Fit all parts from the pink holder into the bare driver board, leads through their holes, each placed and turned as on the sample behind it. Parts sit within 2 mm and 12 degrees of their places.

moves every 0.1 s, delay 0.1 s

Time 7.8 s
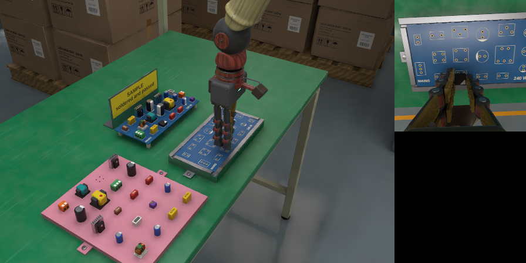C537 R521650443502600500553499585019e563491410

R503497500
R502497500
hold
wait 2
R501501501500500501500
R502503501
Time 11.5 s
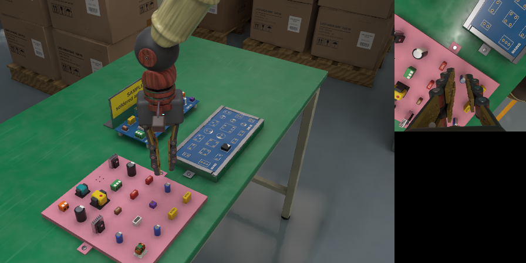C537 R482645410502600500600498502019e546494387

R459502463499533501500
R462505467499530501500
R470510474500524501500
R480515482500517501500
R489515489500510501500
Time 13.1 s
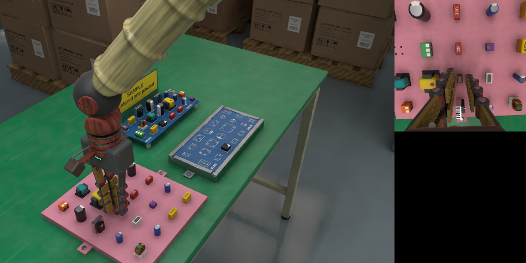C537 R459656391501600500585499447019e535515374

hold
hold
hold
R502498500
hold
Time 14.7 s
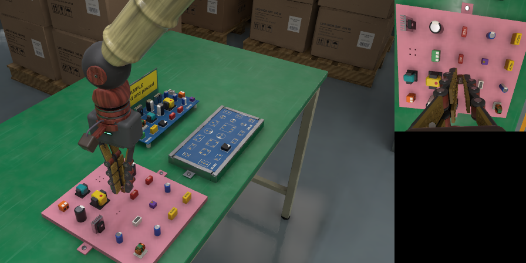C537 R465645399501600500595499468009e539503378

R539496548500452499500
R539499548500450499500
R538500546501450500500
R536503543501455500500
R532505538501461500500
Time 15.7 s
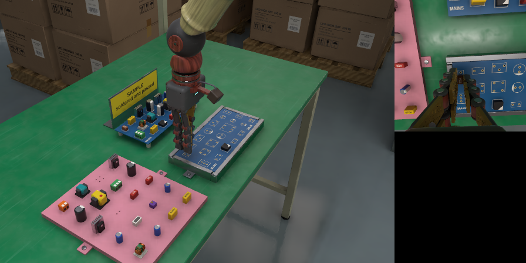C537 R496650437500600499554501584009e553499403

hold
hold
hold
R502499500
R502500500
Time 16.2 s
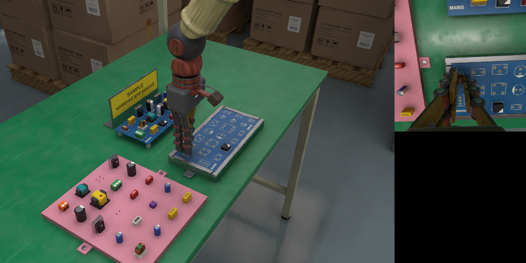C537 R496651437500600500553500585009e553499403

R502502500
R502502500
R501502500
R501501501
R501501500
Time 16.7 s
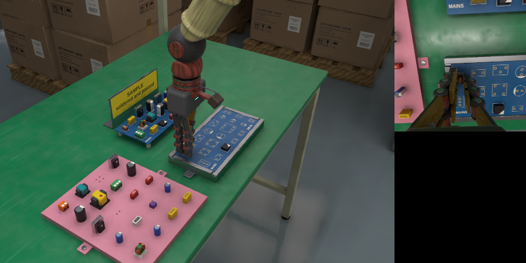C537 R496653437500600500553500585009e552501403

R502501500
R502501500
hold
R501499500
hold
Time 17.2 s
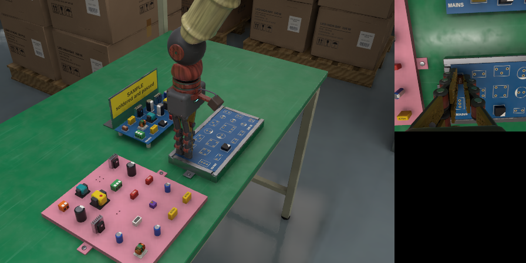C537 R496654437500600500553500585009e552502403

hold
R501499500500500500506
hold
hold
hold
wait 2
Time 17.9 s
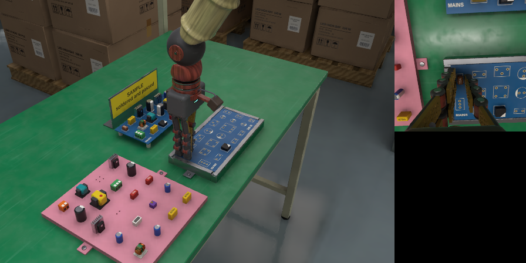C537 R496654437501600500553500585015e552502403

R502496500
R502495500
R501492500
R501489500
R499484495500495500506
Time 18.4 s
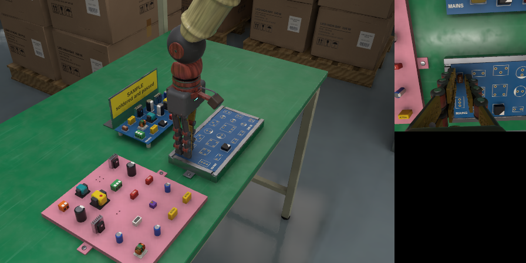C537 R496653437500600500553500585015e552501403

R497480487500488500500
R492480476500477500500
R486484466500466499500
R484491458500458499500
R482495456499454500500
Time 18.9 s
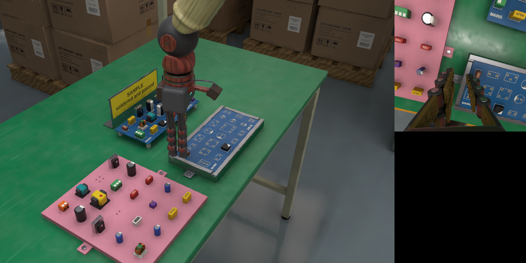C537 R491645426501600500517500599022e551494397

R483498456499451500500
R483500457499450500500
R484503459500453500500
R485506462500458500500
R489510470499466500500
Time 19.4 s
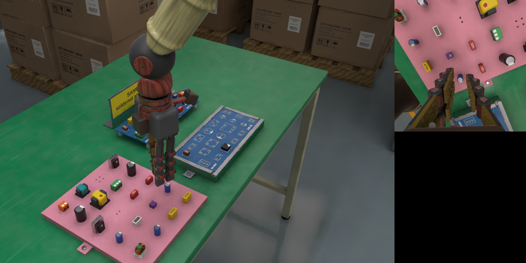C537 R482646403501600500436501577022e545495383

R493513480499476500500
R497514490499486501500
R500511497
R502507500
R502503500
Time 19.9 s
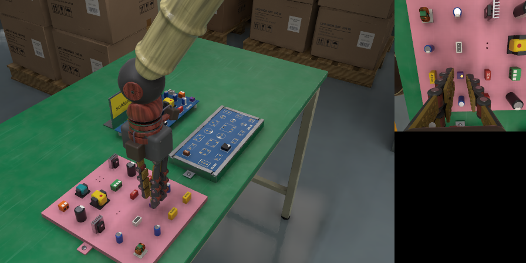C537 R478653396501600500415501553022e542501378

R501500499
hold
hold
R501498501
hold
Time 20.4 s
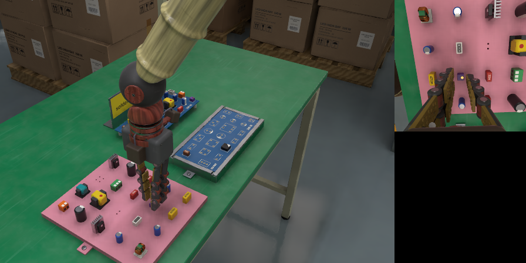C537 R478654396501600500415501553022e541502378

hold
R502502499
R501506499
R502507499
R501505500500500500488
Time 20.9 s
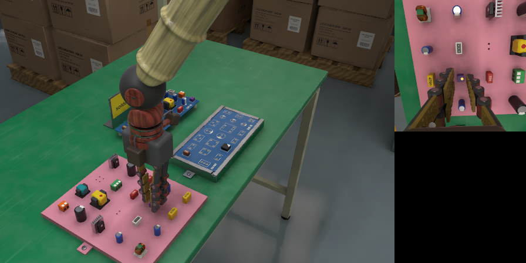C537 R478656396501600499415501553022e541503378

R502502500
hold
hold
hold
hold
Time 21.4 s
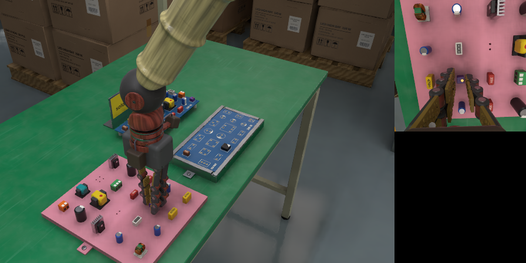C537 R478657396501600499415501553015e540505378

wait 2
R501497500500500500497
R501493500500500500497
R501488500500500500497
R502480500500500500506
R503475502500501500500
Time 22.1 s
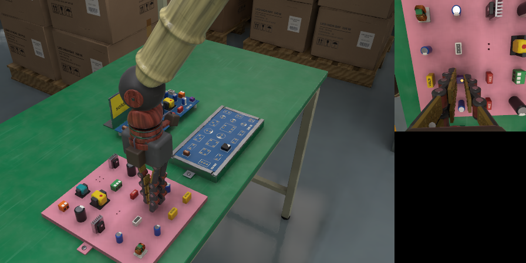C537 R478655396501600500415501553013e541503378

R508473509500508500500
R517476519500517500500
R526482531500529500500
R533488541499540500500
R536494545499547499500
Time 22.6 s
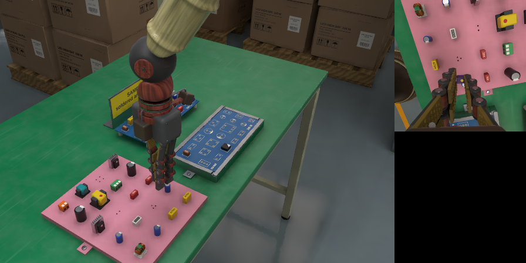C537 R484644403501600500431501572012e547492382

R537497545500550499500
R536498544500551499500
R536498544500551499500
R536497545501551499500
R537498545501552499500
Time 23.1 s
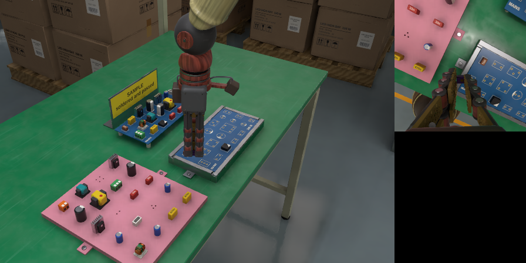C537 R503643427500600498513502599012e556488398

R537499545501552500500
R537499545500552500500
R537498544500551499500
R536498544500551499500
R536499545501552499500
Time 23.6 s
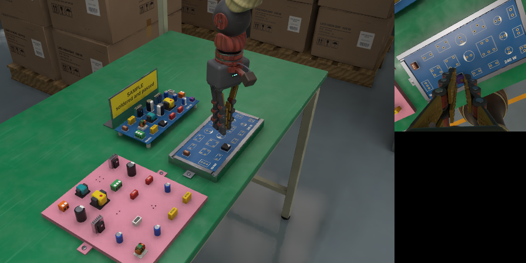C537 R522643450500600498588501547012e568487412

R536501544501551499500
R534504540501546499500
R530508535501540499500
R522512526501530499500
R514515517501520500500
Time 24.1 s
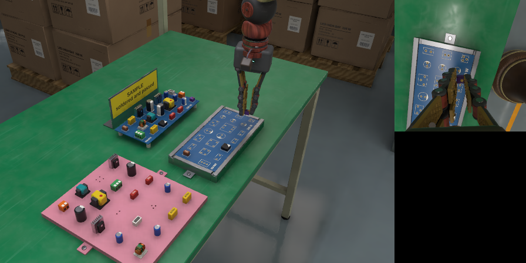C537 R539645472500600498593499463012e578490425

R507514507501510500500
R502509501
hold
R500499498
hold
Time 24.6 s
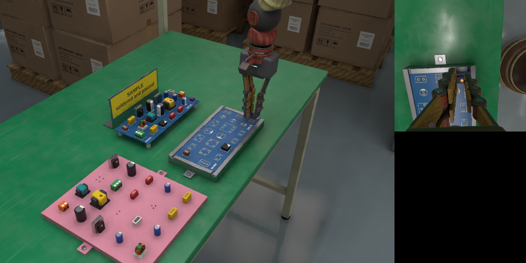C537 R543651477500600499585499447012e579495429

hold
hold
hold
R500499499
hold
hold
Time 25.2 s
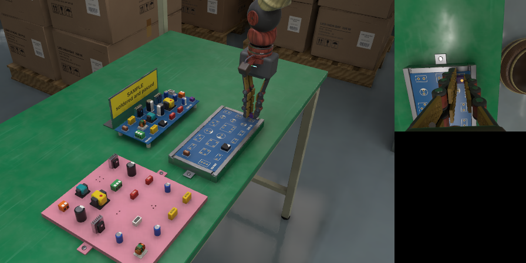C537 R543651477500600499585499447012e579495429

R500498499
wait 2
R501499499
R501501497
R501502497
R501502498
R501502500
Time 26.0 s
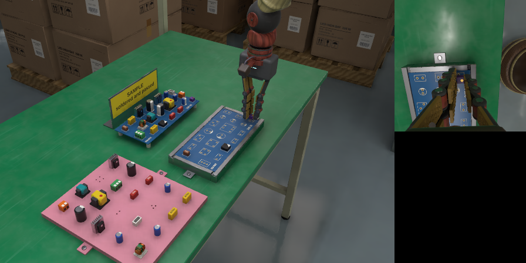C537 R543652476500600499585499447012e579496429

R501502500
R501502499
R500501499
hold
R501499499
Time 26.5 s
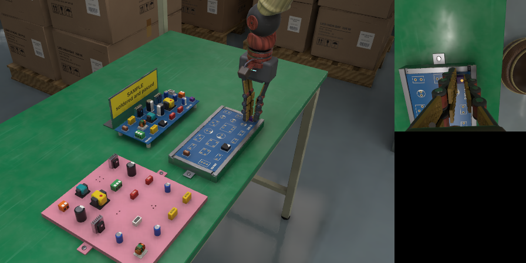C537 R543654476500600499585499447012e579498429

R501499499
hold
hold
R501499499500500500510
R501499499500500500506
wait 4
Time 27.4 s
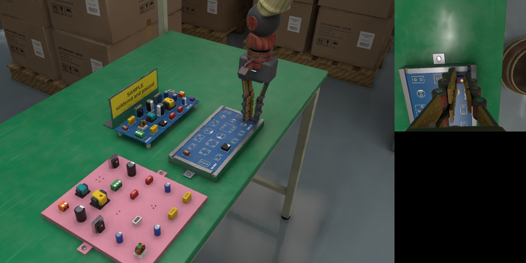C537 R543654476501600499585499447015e579498429

R500497500
R500495500
R501492500
R501489499
R497484493500500500503
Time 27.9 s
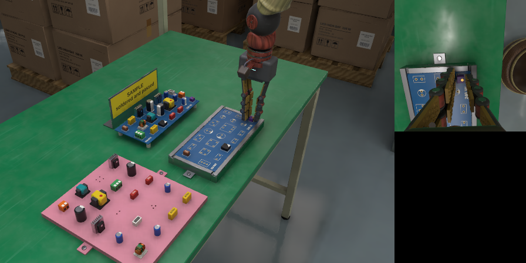C537 R543653476500600499585499447019e579497429

R488478483
R477479470
R468485457
R463492449
R460496448
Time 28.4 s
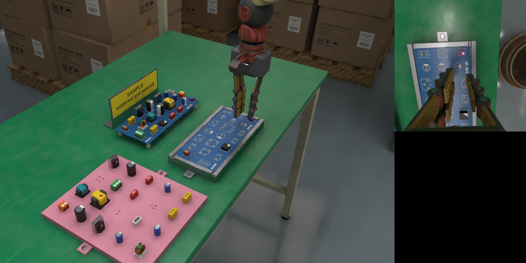C537 R534645465501600500585499447022e574489421

R461498448
R461498449
R462498450
R462498449
R462498449
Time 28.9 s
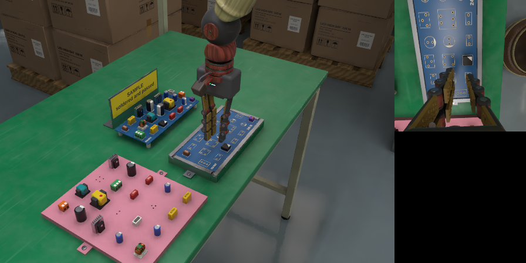C537 R513644438501600500585499447022e561488404

R461498449
R462499449
R462498450
R462498449
R462499449
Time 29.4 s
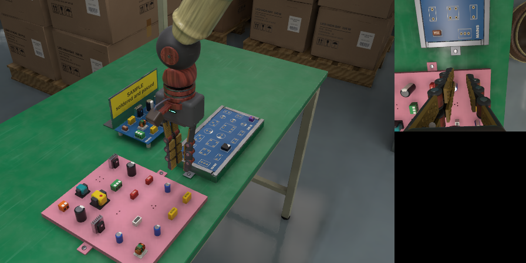C537 R492644411501600500585499447022e550491387

R464503452
R468506456
R475511465
R483517476
R492518488
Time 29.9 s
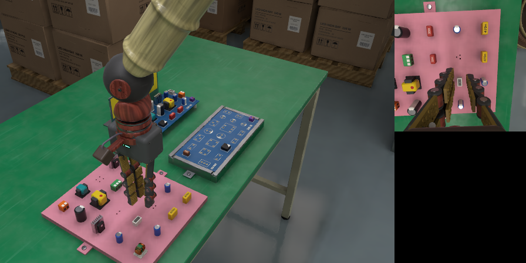C537 R473647387502600500585499447022e541499372

R497513496
R500505500
hold
hold
R502499500
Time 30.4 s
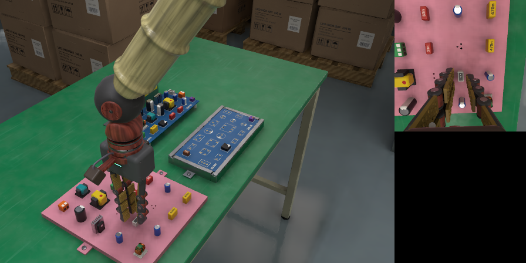C537 R470654384501600500585499447022e538505370

hold
R502499501
hold
hold
R502498500
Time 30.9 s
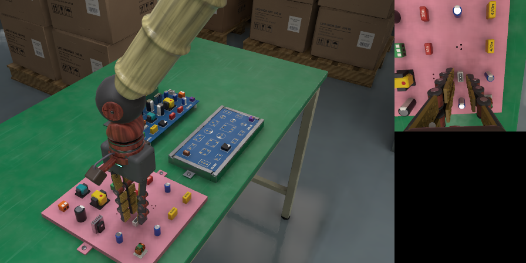C537 R471654384501600500585499447022e538505370

hold
hold
R501502500
R502505501
R502507500
R501504500500500500487
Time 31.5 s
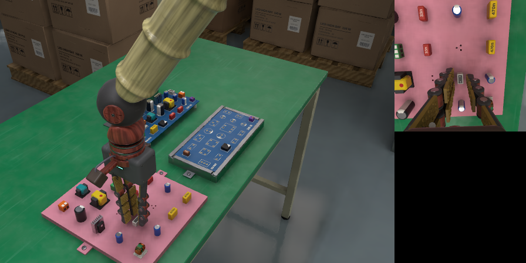C537 R471656384501600500585499447022e538506371

R501501500
hold
R502498500
hold
hold
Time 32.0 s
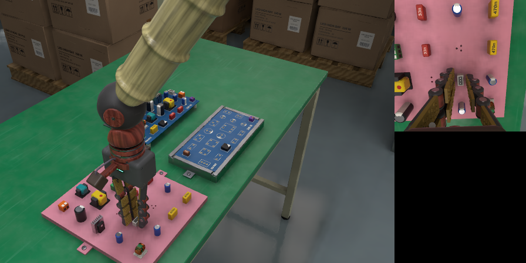C537 R471657384501600500585499447017e538508371

hold
hold
R501497500
R502493500500500500497
R502487501
R505476508500496500500
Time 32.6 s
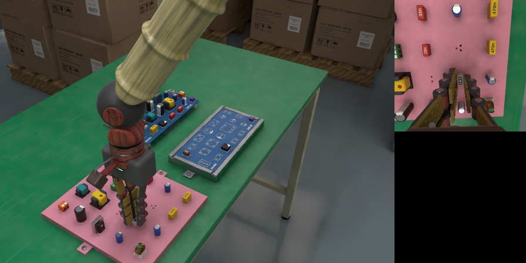C537 R471656384501600500585499447010e538507371

R511468518500491500500
R519469534500485500500
R528478548500480500500
R532488557500477499500
R532494558500475499500
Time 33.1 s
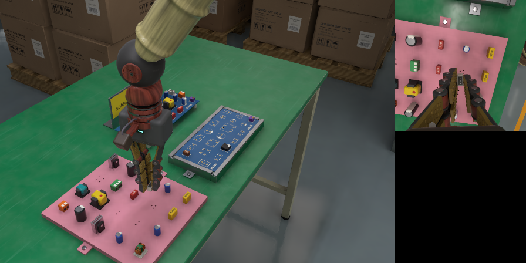C537 R480644400501600500595499469010e544495378

R531498557500474499500
R532498557500474500500
R532498558500474500500
R532498558501474500500
R532499558501474500500
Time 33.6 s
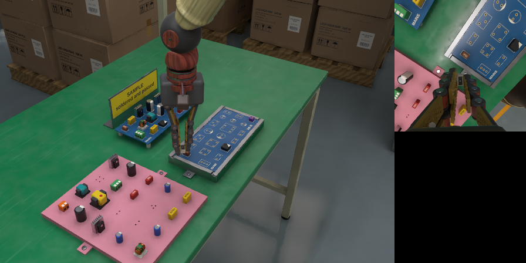C537 R496643431501600499599499515010e553492397

R532499558501474500500
R532498558501474499500
R532498557501474499500
R532498557501474500500
R531500557501475500500
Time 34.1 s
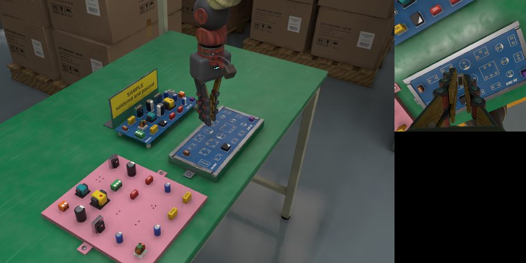C537 R512643461501600499581500559010e563494414

R530503553500477500500
R526506546500480500500
R520511535501485500500
R513516523501490500500
R507514510501495500500
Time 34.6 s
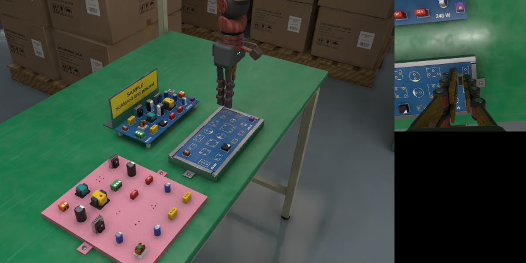C537 R525648485501600499556501583010e572502429

R502508502
R500502499
R500500498501500500500
hold
hold
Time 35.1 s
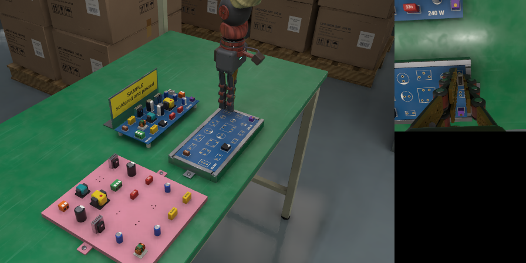C537 R526652487501600499553500585010e573506431

hold
hold
R500497499
hold
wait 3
R501500499
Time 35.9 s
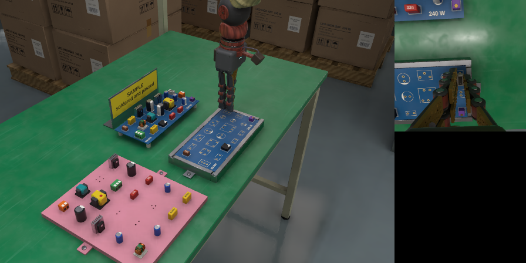C537 R526651487501600499553500585010e573506431

R502502499
R501502499
R500502499
R500502499
R501502499
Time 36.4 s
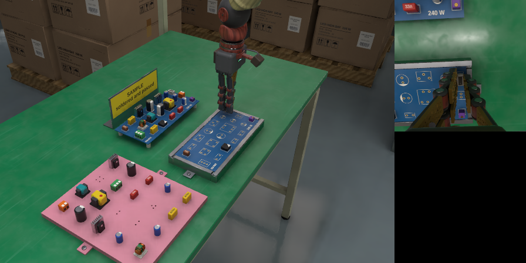C537 R526653487501600499553500585010e572507431

R501501500
R501500499
R501500499
hold
hold
